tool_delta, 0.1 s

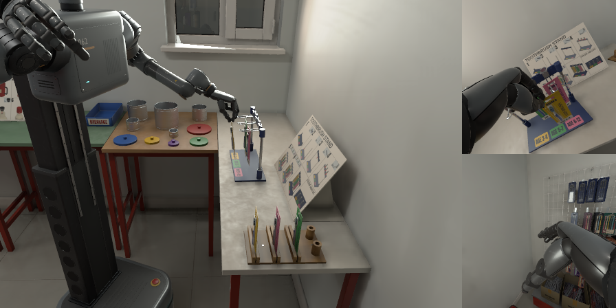R -264 101 562, 74 65 -15, 16 -39 -91, 96, tips 17 -13 122, 29 106 123, 6 107 125, -18 107 121. L 14 515 1299, 24 96 -15, -97 23 -6, 0, tips 16 -42 123, 24 -55 125, 6 -55 125, -13 -42 57. Base. Camera 772, 1 47 88, 100 -3 0

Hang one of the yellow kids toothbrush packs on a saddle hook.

R500500500 L448507492503500499500t508464479i498519491m500520488r500499499 B500500500
